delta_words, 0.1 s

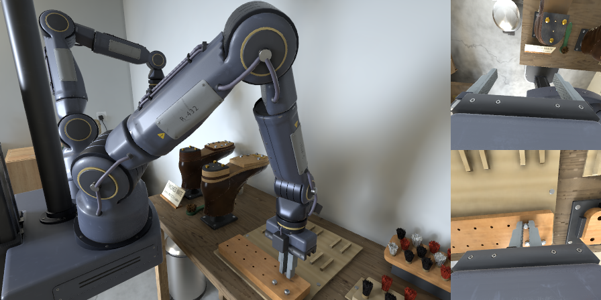R 149 436 478, 0 100 0, 62 0 -78, 10. L -269 133 977, 0 100 0, 63 0 -78, 110. Base. Camera 473, 0 27 96, 100 0 0

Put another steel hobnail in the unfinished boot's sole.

R up 6 away 1 tipaway 0 close 10 B500500500
